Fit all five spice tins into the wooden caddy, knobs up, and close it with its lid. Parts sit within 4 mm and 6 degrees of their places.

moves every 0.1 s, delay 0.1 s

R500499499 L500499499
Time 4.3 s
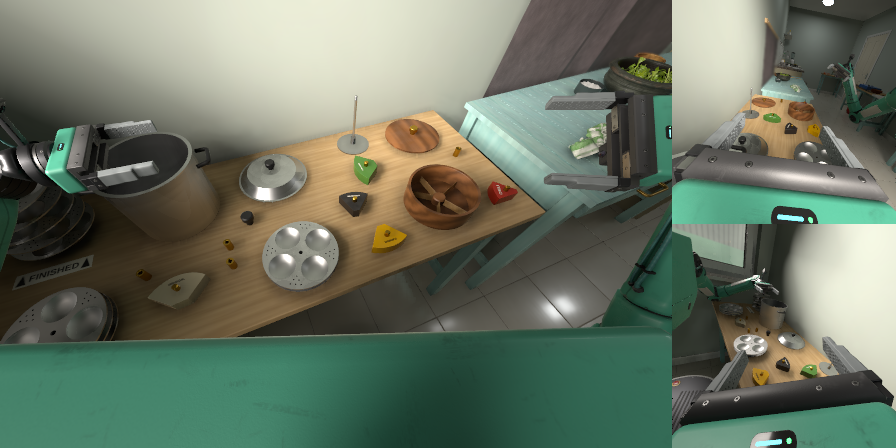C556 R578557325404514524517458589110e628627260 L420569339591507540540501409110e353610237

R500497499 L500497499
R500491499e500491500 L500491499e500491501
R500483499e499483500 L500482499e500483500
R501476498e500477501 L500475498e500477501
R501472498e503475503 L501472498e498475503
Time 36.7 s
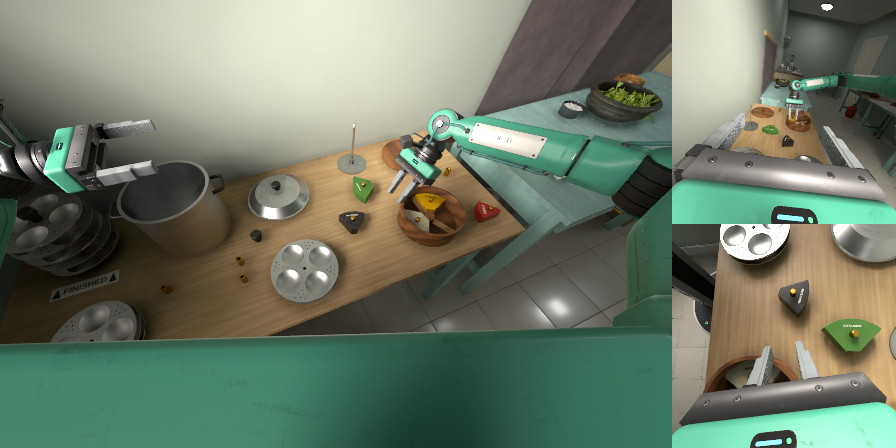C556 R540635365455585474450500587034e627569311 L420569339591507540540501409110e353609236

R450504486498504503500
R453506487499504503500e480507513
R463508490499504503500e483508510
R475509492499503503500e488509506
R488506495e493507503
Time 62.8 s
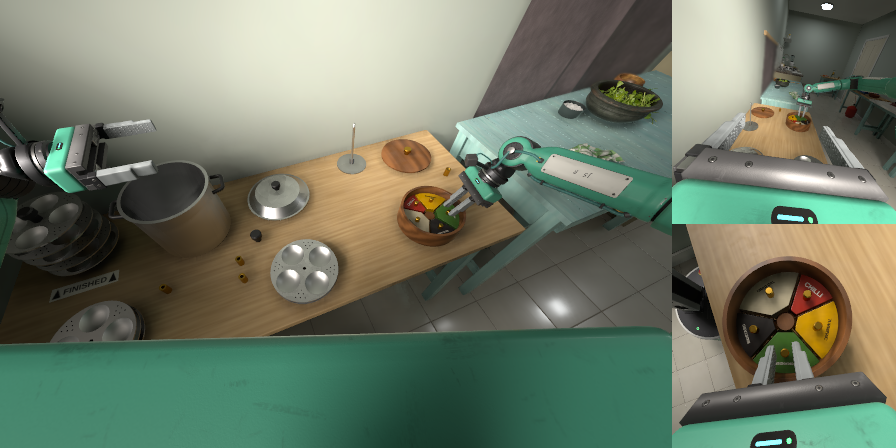C556 R584644362453588493485500599034e648570285 L420569339591507540540501409110e353609236

R488484542501524502500
R485493555501531503500
R484496562501533504500
R484499565501533503500
R484501566502533503500e472503534
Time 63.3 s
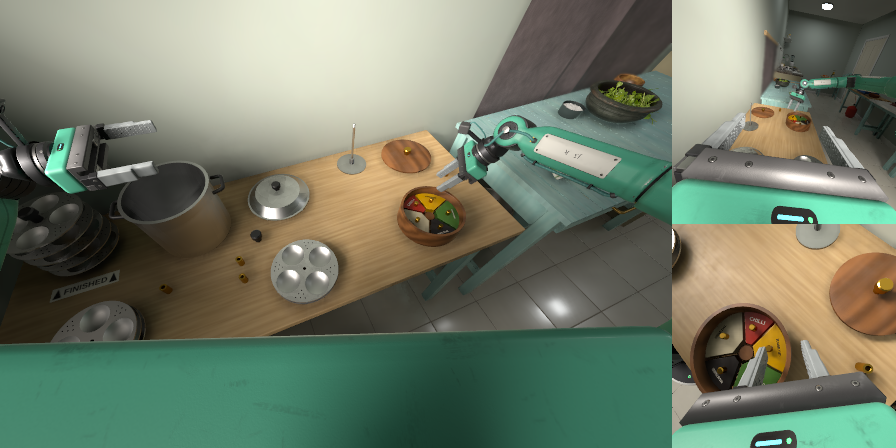C556 R578637385450585515529500596050e643570293 L420569339591507540540501409110e353609236

R484503566503533503500e468502536
R485504565504533502500e464501537
R486506563504533502500e461499535
R488508559504533502500e457500535
R492509548504530501500e460502529
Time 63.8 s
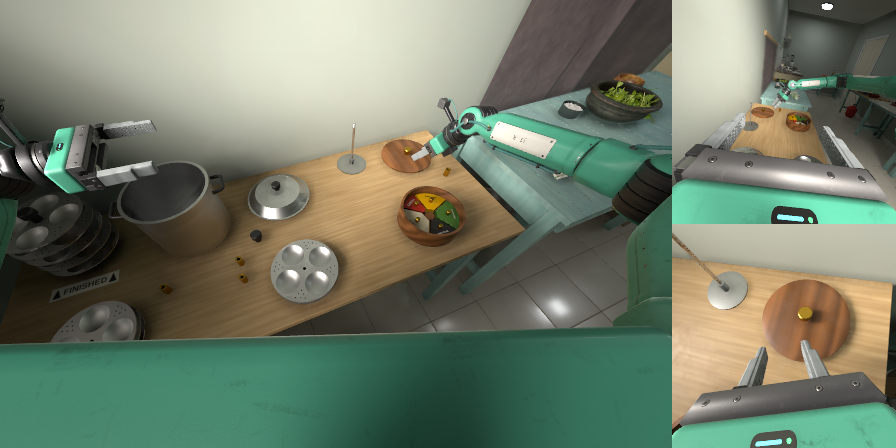C556 R570639419463582544577501563050e626570311 L420569339591507540540501409110e353609236

R495509531503523500500
R499507516502514500500
R501503506502506500500
hold
hold
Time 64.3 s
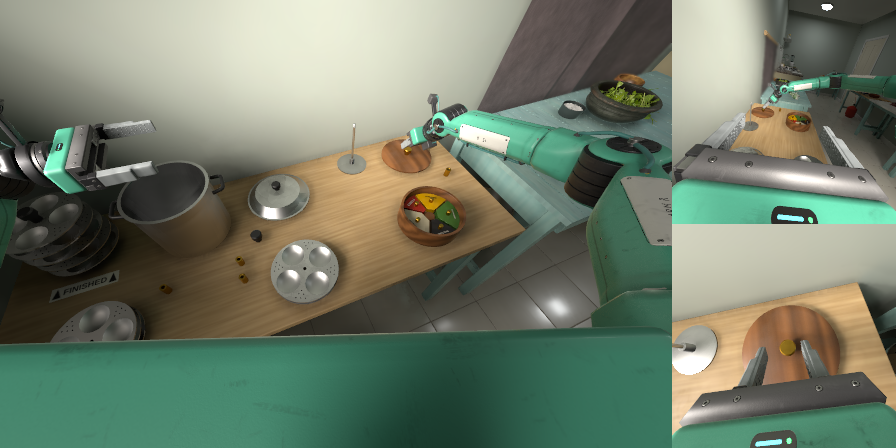C556 R568643434479579558594500534050e614571320 L420569339591507540540501409110e353609236

hold
hold
R500507503
R499515507
R498520507
R499519505
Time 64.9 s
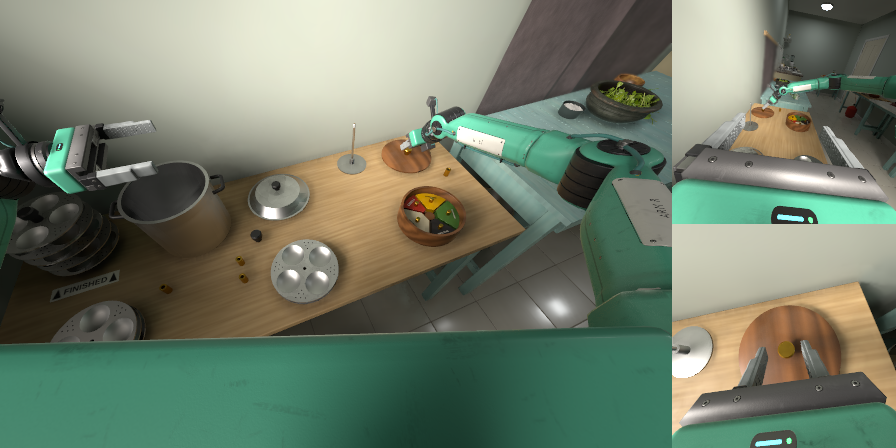C556 R568646436479579558594500534050e611574321 L420569339591507540540501409110e353609236

R500515501
R501509500
hold
hold
R500499499
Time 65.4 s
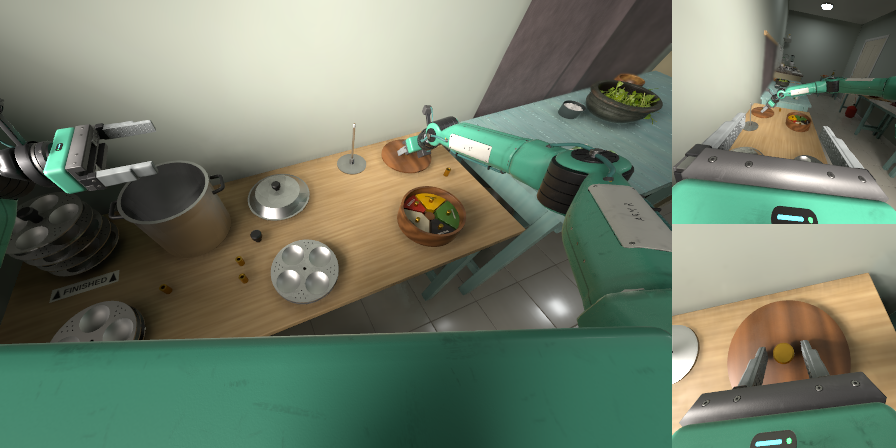C556 R568653438479579558594500534050e607578322 L420569339591507540540501409110e353609236

R500499499500500500460
R500499498500500500460
R500499498500500500460
R500499499500500500490
R500499499500500500490
R500499499500500500490
hold
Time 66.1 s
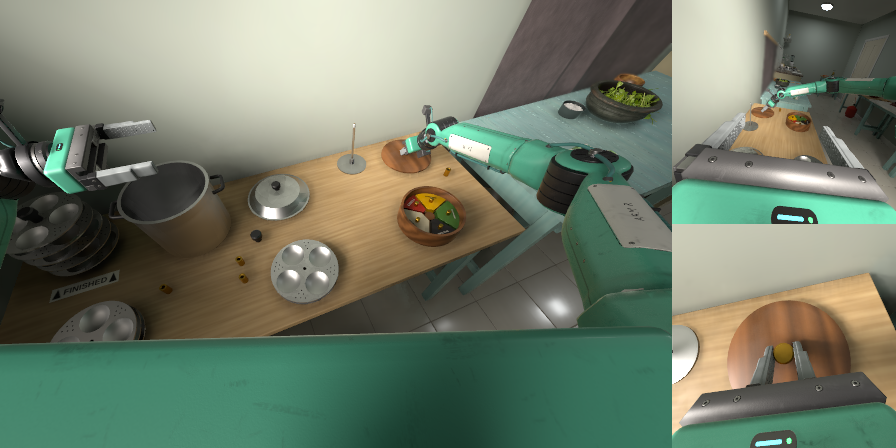C556 R567653438480579558594500533027e607578322 L420569339591507540540501409110e353609236

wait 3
R501489497
R502477494
R505465482500501500500
R509461468
R513465456500501500500
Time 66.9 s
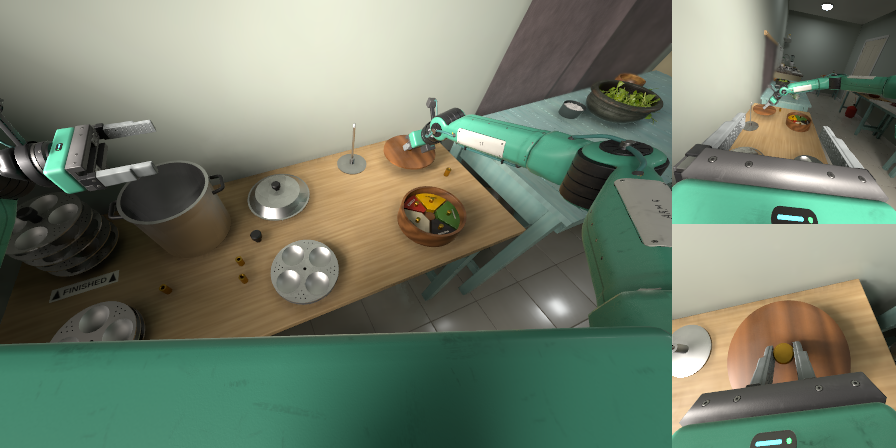C556 R569644433481579558595499533027e613573320 L420569339591507540540501409110e353609235

R514474450
R514483447500501501500e540483468
R514487446
R514489445500501500500
R515492444499501500500
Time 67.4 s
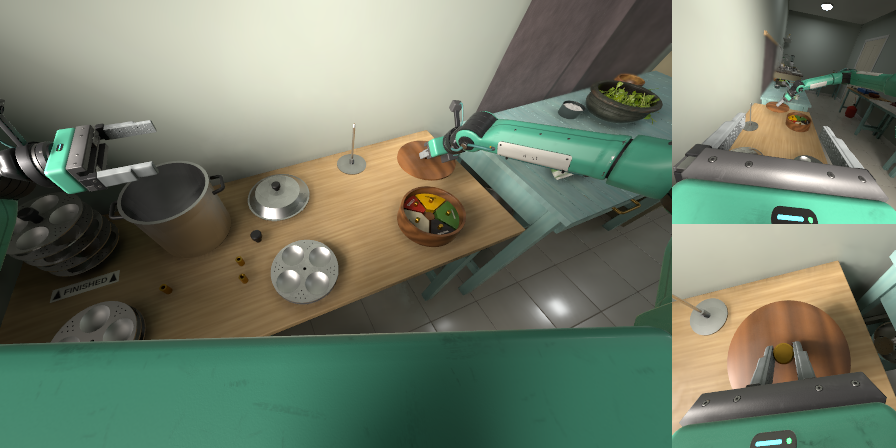C556 R575633407481579558595500531027e635562304 L420569339591507540540501409110e353609236

R514495445499501500500
R514498445500501500500e527497460
R514501444500502500500e524497460
R514503446
R511506456
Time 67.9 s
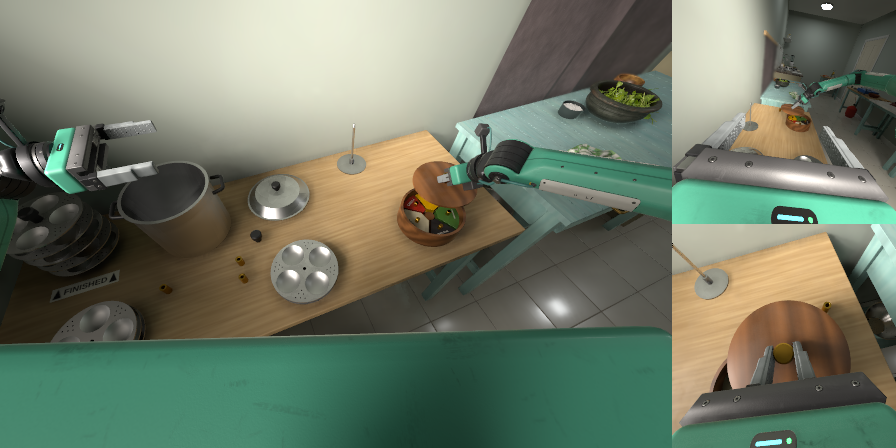C556 R582632378483579559596500528027e651560283 L420569339591507540540501409110e353610236

R508507469500501500500
R504505484
hold
hold
hold
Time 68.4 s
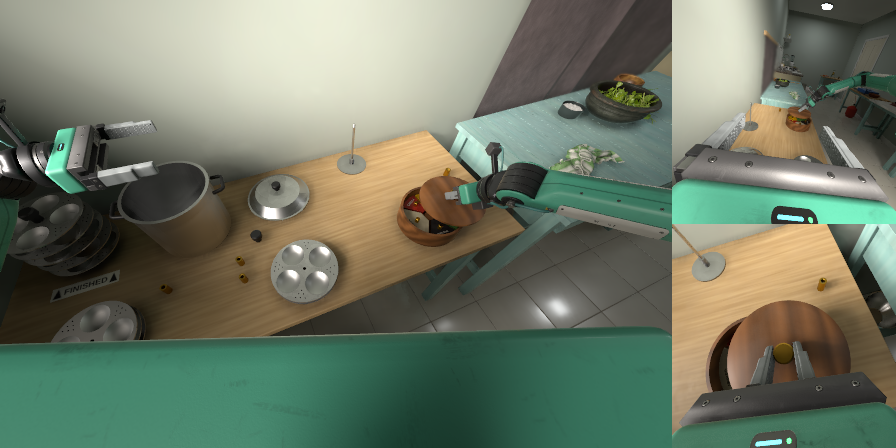C556 R585635368483579559596500527027e655561272 L420569339591507540540501409110e353610236

R487499494
R475500489
R471501488
R476501490e494501514
R482502492e495502511
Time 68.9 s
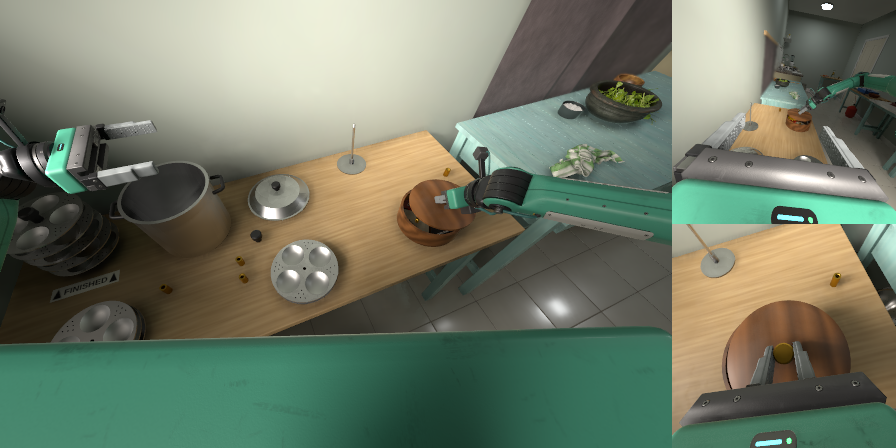C556 R576636364484579559596500527027e654563276 L420569339591507540540501409110e353609236

R488504494e496504508
R494510496e497505506
R498514498
R500510499
hold
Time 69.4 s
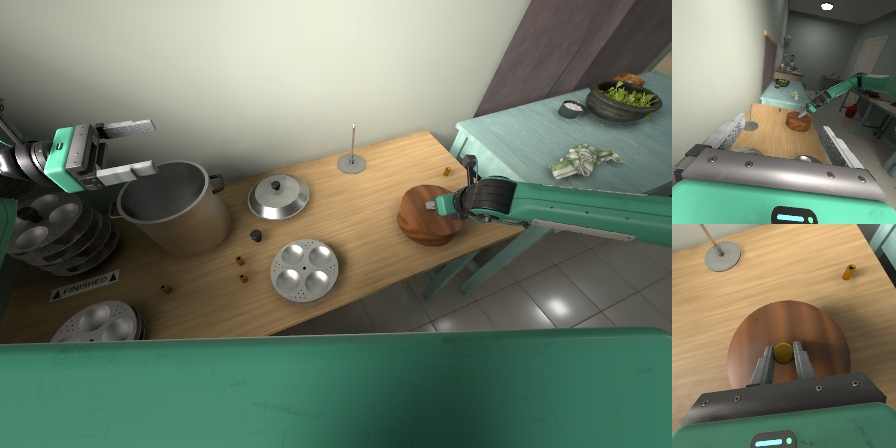C556 R571640363483579559596500528027e652564280 L420569339591507540540501409110e353609237

hold
hold
R501502498
R501500499499500500517
hold
hold
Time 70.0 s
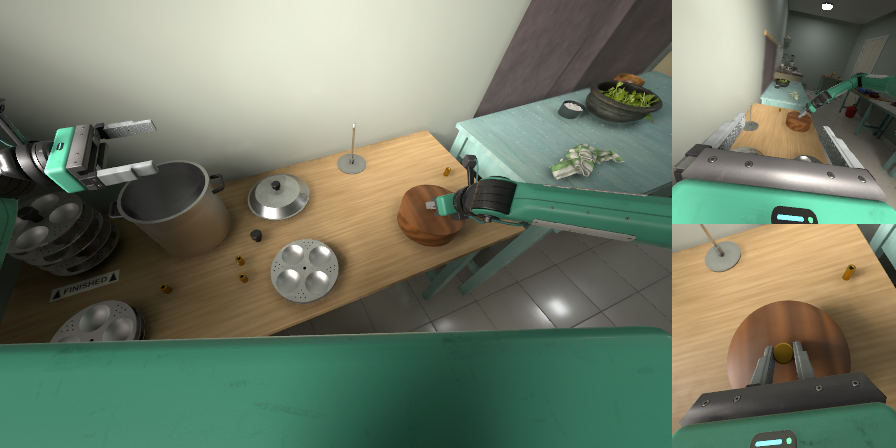C556 R572640363483579559596500527037e652564279 L420569339591507540540501409110e353609237

R500499498
R500498498
R500490499
R500481499
R502470495
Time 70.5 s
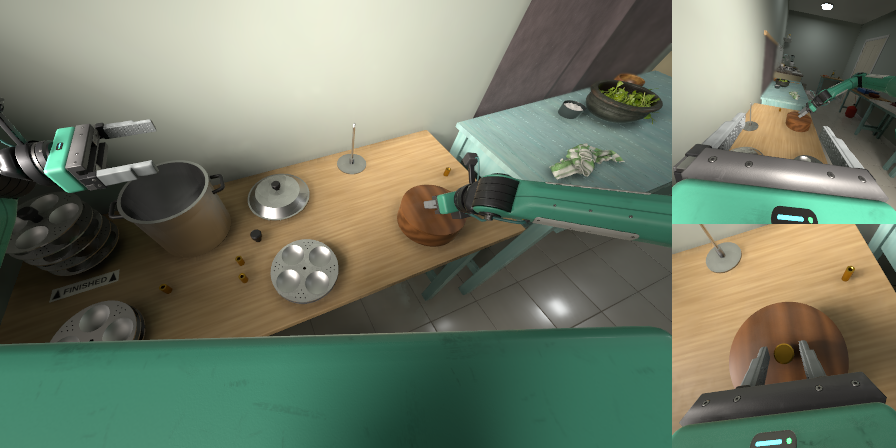C556 R572637363483579559596500527044e652564279 L420569339591507540540501409110e353609236

R503462489
R505457483
R506457480e510484478
R505464482
R503473486
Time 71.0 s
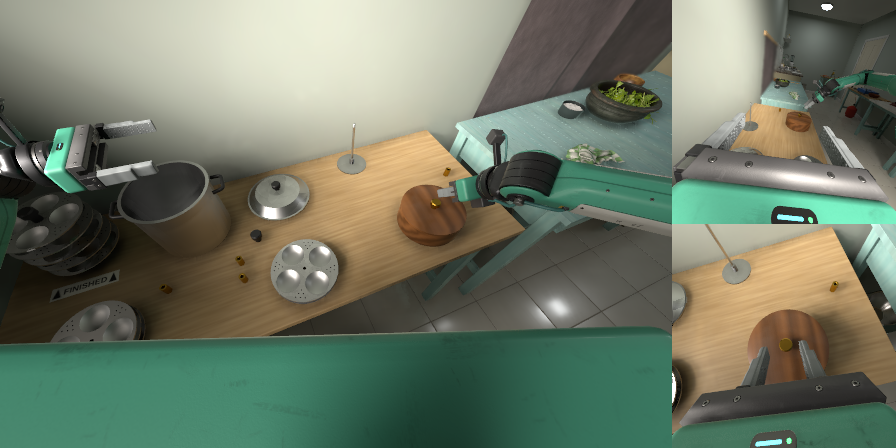C556 R574617356483579559596500527044e656558270 L420569339591507540540501409110e353609237

R502486492
hold
hold
hold
R500499499
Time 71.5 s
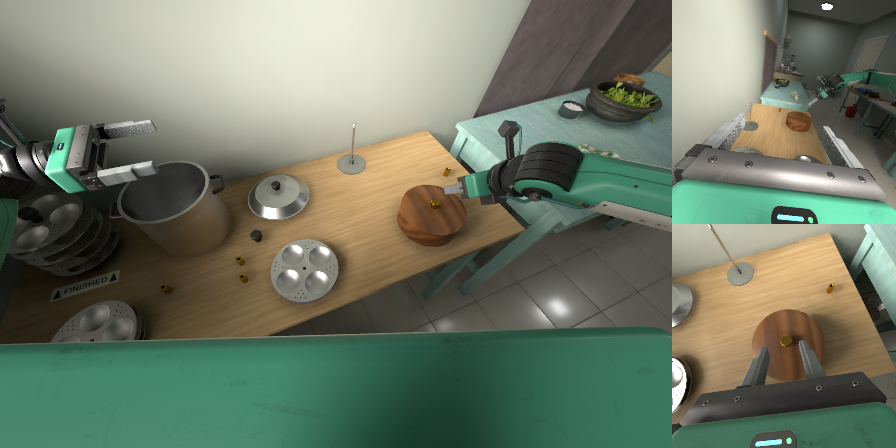C556 R574612353483579559596500527044e658556266 L420569339591507540540501409110e353609236

hold
hold
hold
hold
hold
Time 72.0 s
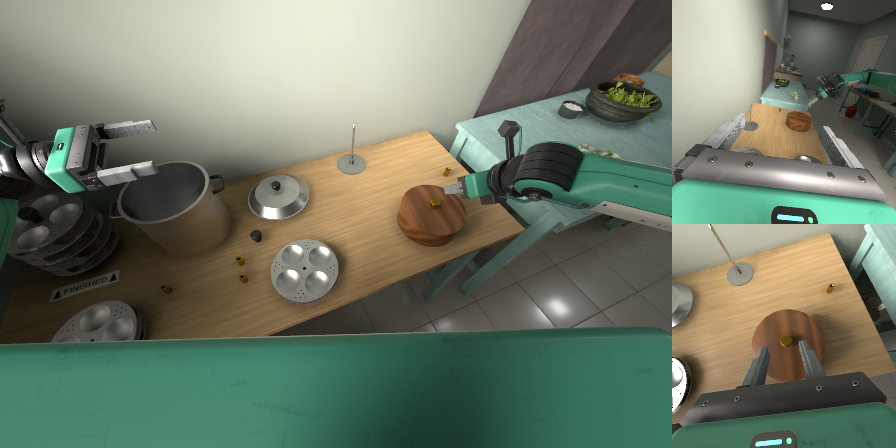C556 R574612353483579559596500527044e658556266 L420569339591507540540501409110e353609236

done
